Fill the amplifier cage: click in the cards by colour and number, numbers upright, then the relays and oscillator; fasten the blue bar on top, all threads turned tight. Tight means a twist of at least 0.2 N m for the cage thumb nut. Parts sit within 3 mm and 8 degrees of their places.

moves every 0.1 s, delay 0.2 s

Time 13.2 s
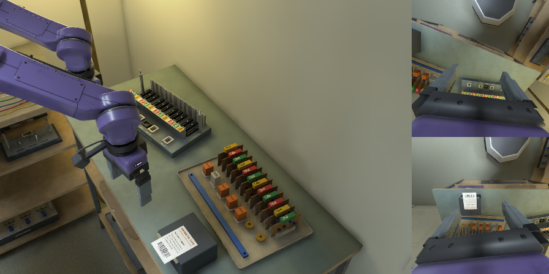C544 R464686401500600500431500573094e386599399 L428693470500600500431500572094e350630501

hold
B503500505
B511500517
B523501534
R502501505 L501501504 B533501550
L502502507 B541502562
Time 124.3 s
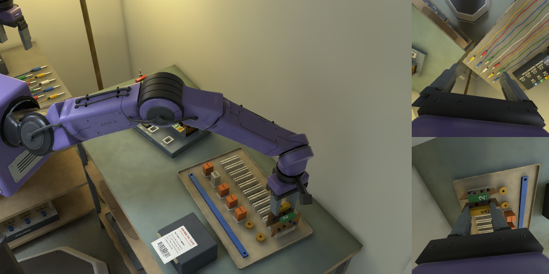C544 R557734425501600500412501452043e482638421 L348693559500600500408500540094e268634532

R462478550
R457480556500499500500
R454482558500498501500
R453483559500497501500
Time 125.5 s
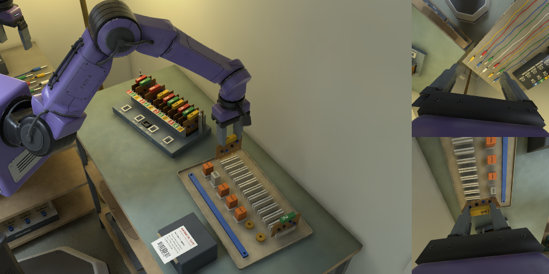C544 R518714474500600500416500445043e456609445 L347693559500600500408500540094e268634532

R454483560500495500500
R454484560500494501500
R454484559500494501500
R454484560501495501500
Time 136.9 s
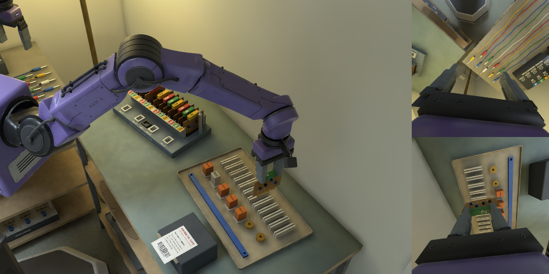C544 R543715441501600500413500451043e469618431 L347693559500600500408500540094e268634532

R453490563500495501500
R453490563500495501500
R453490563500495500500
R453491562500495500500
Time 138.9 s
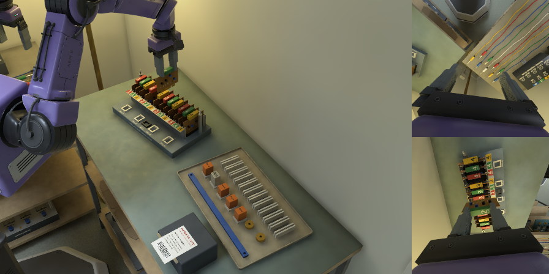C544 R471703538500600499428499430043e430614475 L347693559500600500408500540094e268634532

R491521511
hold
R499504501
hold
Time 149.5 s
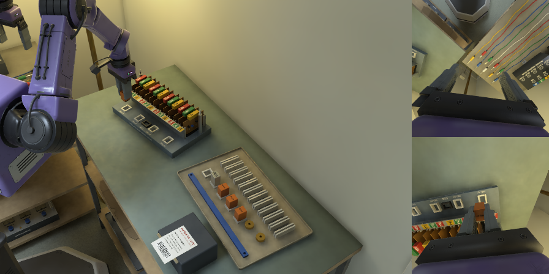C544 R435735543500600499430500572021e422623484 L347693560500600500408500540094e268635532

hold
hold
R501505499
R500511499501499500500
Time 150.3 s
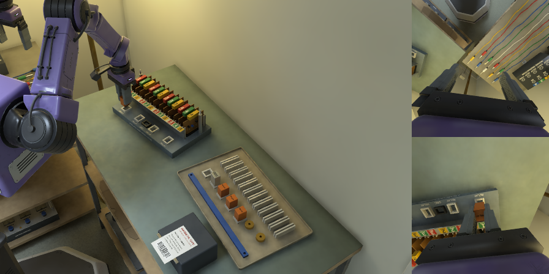C544 R434741543499600500430500571021e423625486 L347693559500600500408500540094e268635532

R500512500
R500514500
R500516500
R500518500e505510506
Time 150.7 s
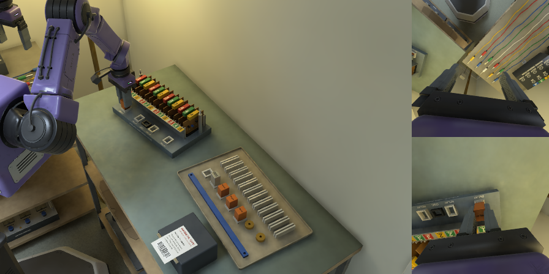C544 R434743543500600501430499571021e423627487 L347692559500600500408500540094e268634532

R500516500499500500500e505509505
R500513500
R500506500
R500499500e504497497
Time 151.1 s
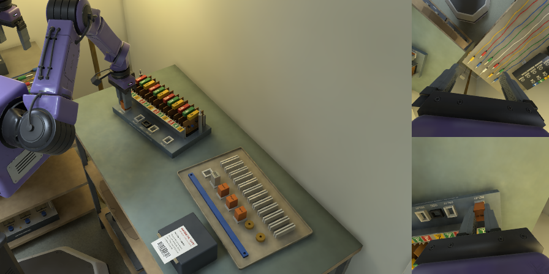C544 R434744543500600500430500571021e424628488 L347692559500600500408500540094e268634532

R500498500
hold
hold
hold
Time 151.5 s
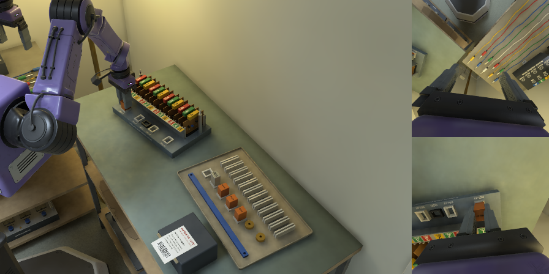C544 R434744543500600500429500571021e425627487 L347693560500600500408500540094e268635532

hold
hold
R500500500
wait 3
R500500500500500500510
R500500500500500500508
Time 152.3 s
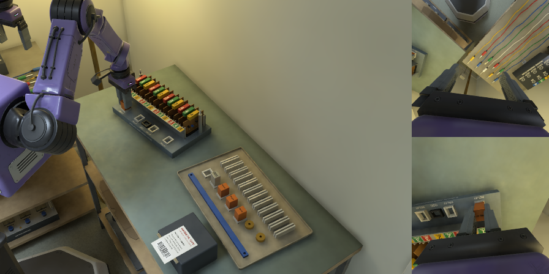C544 R434744543500600500430500571021e425627487 L347693559500600500408500540094e268634532

hold
hold
R500495499
R500484499
R502469498
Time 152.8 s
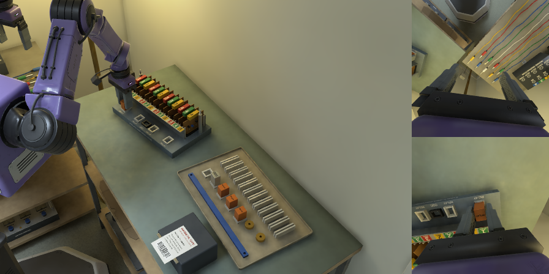C544 R434744543500600500429500571029e425627487 L347693559500600500408500540094e268634532

R506454494
R513446486500501500500
R524447473500502500500
R535457461500504500500
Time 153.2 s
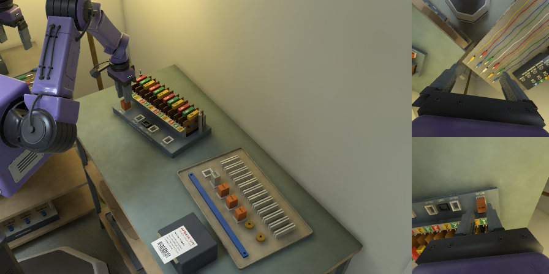C544 R436732542500600500430500571029e425619481 L347693560500600500408500540094e268634532

R543472451500504500500
R548486446499505500500
R550498443499505501500
R551505443499506500503
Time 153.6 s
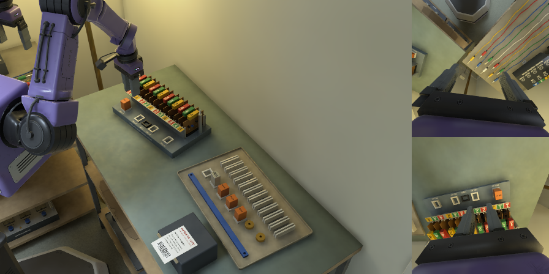C544 R448720529500600501433500574029e430609468 L347693559500600500408500540094e268635532

R551510443499506500500
R551513443499506500500
R551514443500506500500
R551514443500506500503
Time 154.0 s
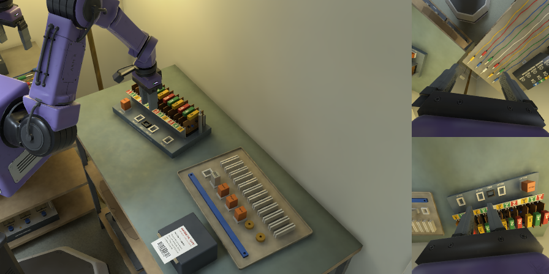C544 R464723511500600500437500578032e438606460 L347693559500600500408500540094e268635532

R551514443500506499500
R550514442499506499500
R550514442499506499500
R550514443499506500503
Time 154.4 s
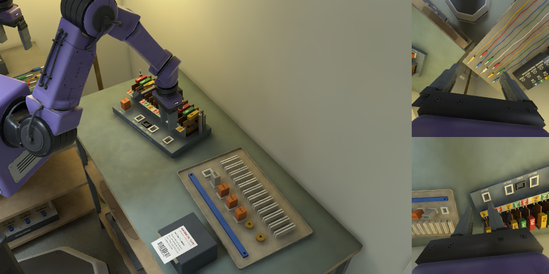C544 R480727493500600501443499582035e448607451 L347693559500600500408500540094e268635532

R551514443499506500500
R551514443499506500500
R552514443500505499500e529515469
R551514443500504499500e529517468
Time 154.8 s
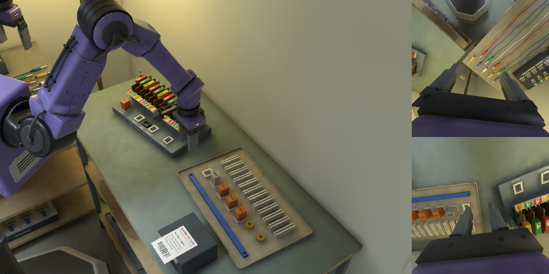C544 R496731476499600500448499585038e457610443 L347693559500600500408500540094e268635532

R550514445500503499500e527519469
R545515450e525519473
R536515460499502499500e521518480
R525514472499501499500e515515487
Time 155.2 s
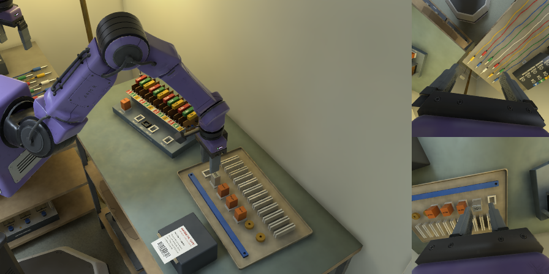C544 R512736458499600501451499587038e466615433 L347693559500600500408500540094e268635532

R514509484
hold
hold
R501500499
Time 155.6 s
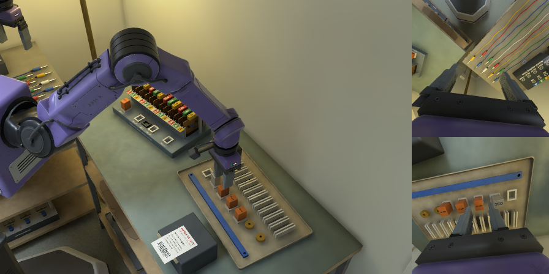C544 R518739451500600500452500588038e470619429 L348693559500600500408500540094e268635531

hold
hold
R500506500
R499514500
R499520500
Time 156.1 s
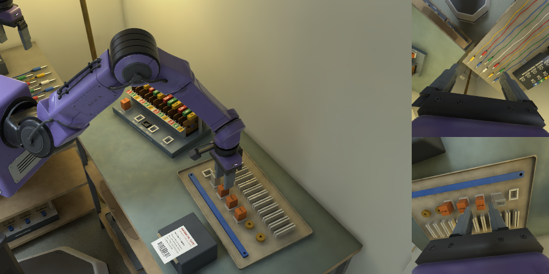C544 R519740451500600500452500588038e470620429 L347693559500600500408500540094e268635531

R499522500
R500521500
R500519500
R500514500
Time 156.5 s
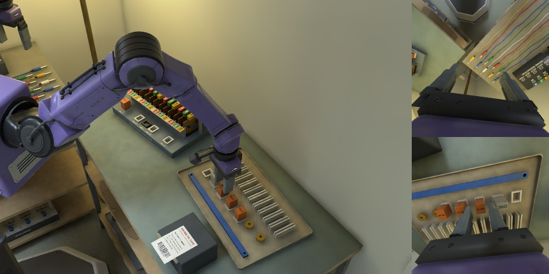C544 R519745451500600500452500588038e473623431 L347693559500600500408500540094e268635531

hold
hold
R499501500500500500471
hold
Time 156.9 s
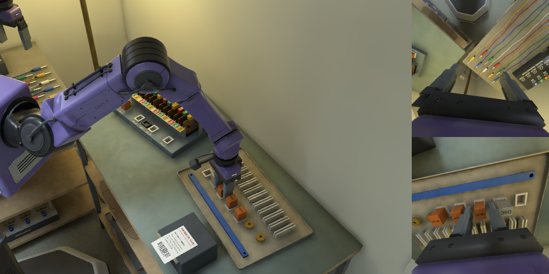C544 R519750451500600500452500588038e475626432 L347693559500600500408500540094e268635531

hold
hold
hold
hold
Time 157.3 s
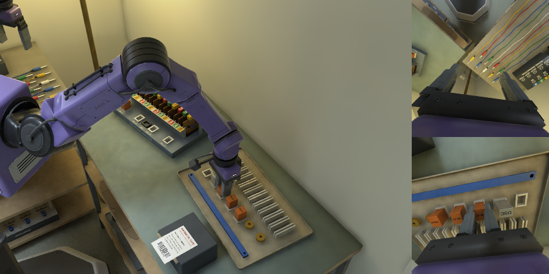C544 R518750451500600500452500588021e475626432 L347693559500600500408500540094e268635531

R500490500
R499479501
R495464506
R488453513
R478452525500499500500
R468456536500498500500
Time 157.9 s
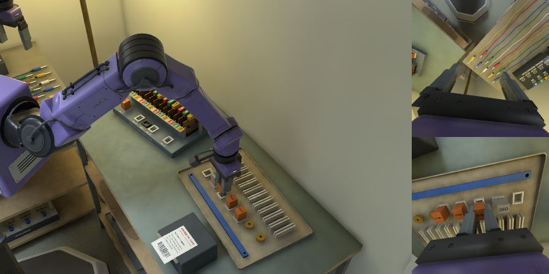C544 R518743452500600500452500588021e470620431 L348693559500600500408500540094e268635531

R460467545500496501500
R455477550500495501500
R452485553500494501500e475485523
R451491555500494501500e477489525
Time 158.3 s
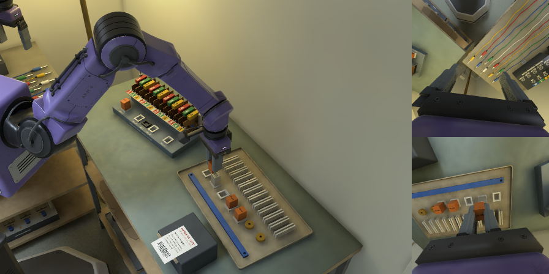C544 R508730463500600500450500587021e459610436 L347693559500600500408500540094e268635531

R450494556500494500500e478492527
R450496556500493500500e479494528
R450496556500493500500e478496529
R450496556501493501500e478498529
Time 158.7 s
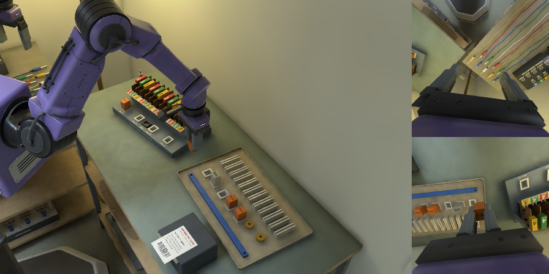C544 R493726480500600500444501583021e452607445 L347693559500600500408500540094e268635531

R450497555501493501500e478500529
R450497556501493501500
R450498556501493501500
R450499556501493501500
